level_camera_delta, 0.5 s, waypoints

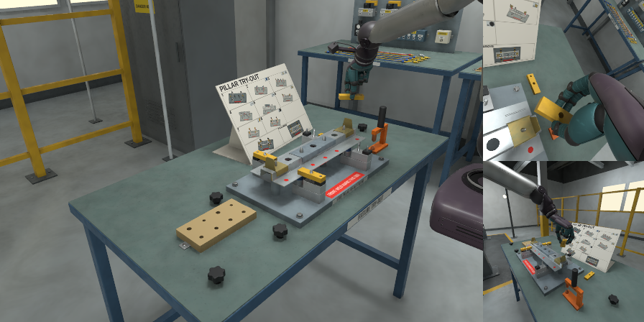R 356 379 1234, -1 100 0, 8 0 100, 19, tips 15 30 124, 24 63 125, 7 63 125, -10 43 56, -22 42 51. Base. Camera 591, -2 45 89, 100 4 0

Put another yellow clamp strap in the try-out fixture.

R500499499500500500485t502521493i498492498m499490496r500500500l501499500 B473557500
